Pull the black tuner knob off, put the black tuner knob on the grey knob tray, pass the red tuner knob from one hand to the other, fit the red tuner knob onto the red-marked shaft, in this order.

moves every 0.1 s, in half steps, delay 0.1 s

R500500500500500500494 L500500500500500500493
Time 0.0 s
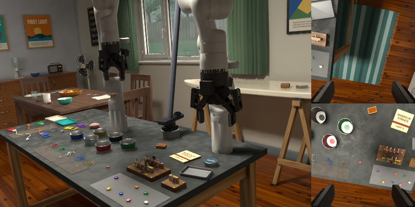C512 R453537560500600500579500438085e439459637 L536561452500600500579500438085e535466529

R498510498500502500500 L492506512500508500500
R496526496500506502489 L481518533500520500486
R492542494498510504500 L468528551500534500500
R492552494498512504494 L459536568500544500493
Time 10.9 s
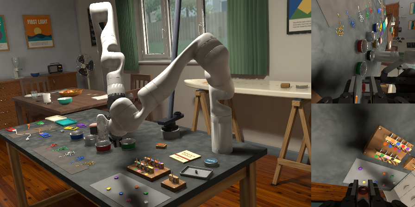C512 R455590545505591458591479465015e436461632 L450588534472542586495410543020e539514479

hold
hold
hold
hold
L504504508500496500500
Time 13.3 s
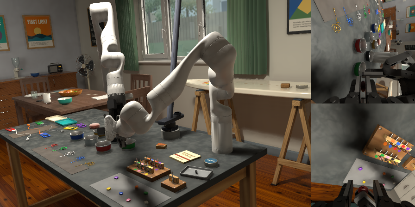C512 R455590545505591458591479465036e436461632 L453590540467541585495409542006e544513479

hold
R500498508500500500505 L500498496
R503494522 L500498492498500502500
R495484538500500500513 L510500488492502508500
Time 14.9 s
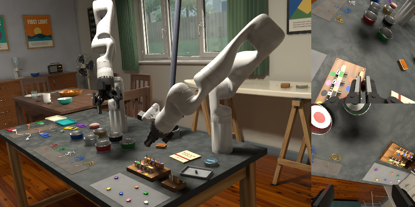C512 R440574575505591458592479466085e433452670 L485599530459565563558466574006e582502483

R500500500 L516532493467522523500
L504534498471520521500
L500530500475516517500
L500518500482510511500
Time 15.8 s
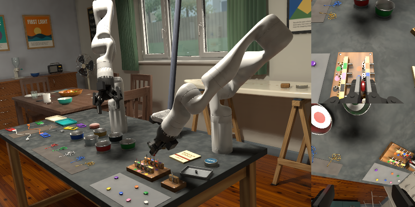C512 R440574575505591458592479465085e433452670 L488607529455573551576500565006e588503484

L500508500
L500508500
L500508500
L500508500
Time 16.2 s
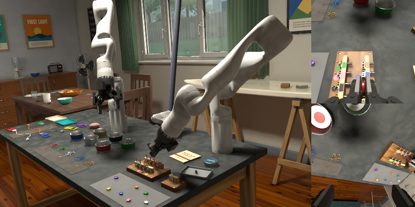C512 R440574575505591458592479465085e433452670 L489609529455573551576500566006e588504484

hold
hold
L500508500
L500510500
L500514500
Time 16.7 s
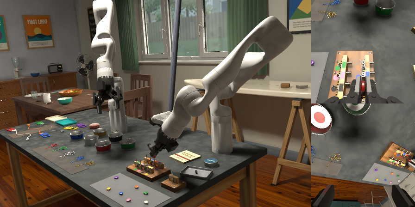C512 R440574575505591458592479465085e433452670 L489609529455573552576500565006e588504483

L500516500498500498500
L500514500
L500510500496500496500
L500510500496500496500
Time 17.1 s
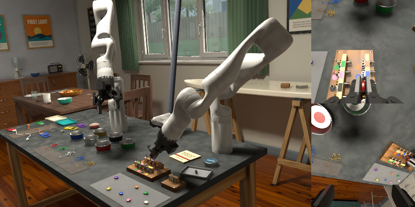C512 R440574575505591458592479465085e433452670 L488611529455573551576500565006e587505483

hold
hold
L500510500498500498516
hold
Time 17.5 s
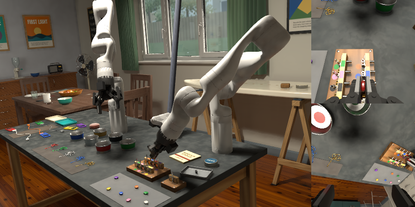C512 R440574575505591458592479465085e433452670 L488611529456575550576500565006e585503483

hold
hold
hold
hold
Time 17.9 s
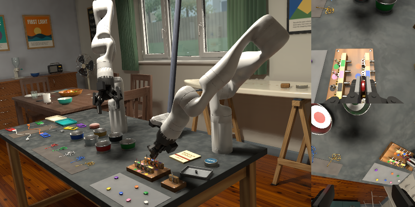C512 R440574575505591458592479465085e433452670 L488611529457575550576500565006e585503484

L498504500
hold
L500496500
L500488500
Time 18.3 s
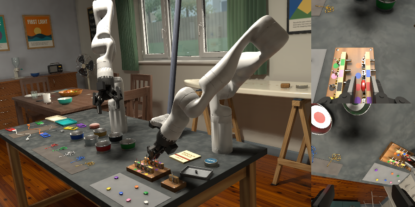C512 R440574575505591458592479465085e433452670 L488612529457575550576500565022e584503483

L502476500
L506462498
L512450502500500500529
L528444509
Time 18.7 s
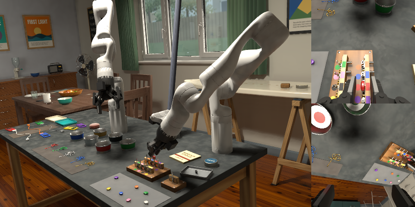C512 R440574575505591458592479465085e433452670 L489606529457576549576500565022e588498488

L547446520502500500540
L561452526502500500540
L565458529502500500540
L557466528502500500525
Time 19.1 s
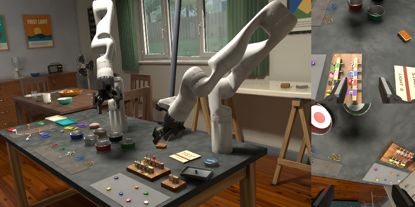C512 R440574575505591458591479465085e433452670 L500594533457576549575500566070e602489500

L545476522
L524488511
L508496504
hold
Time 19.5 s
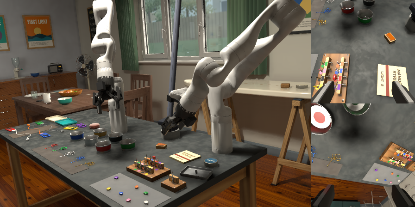C512 R440574575505591458591479465085e433452670 L508590537457576549575500566085e608487506

hold
hold
hold
hold
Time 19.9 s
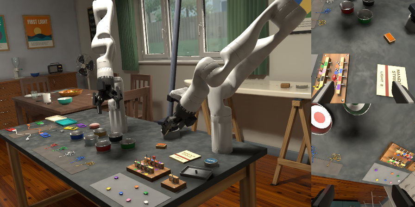C512 R440574575505591458592479466085e433452670 L508590537457575550575500566085e608487506

hold
hold
hold
hold
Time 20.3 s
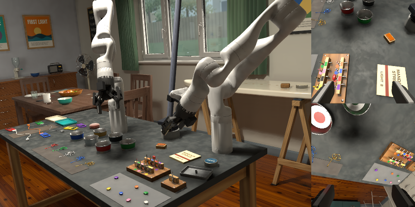C512 R440574575505591458592479465085e433452670 L508590537457575550575500566085e608487506

hold
hold
hold
hold
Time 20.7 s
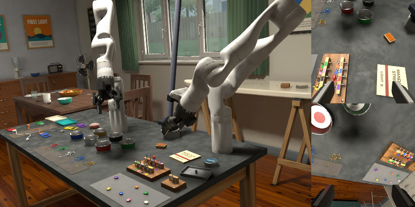C512 R440574575505591458592479465085e433452670 L508590537457575550575500566085e608487506

done
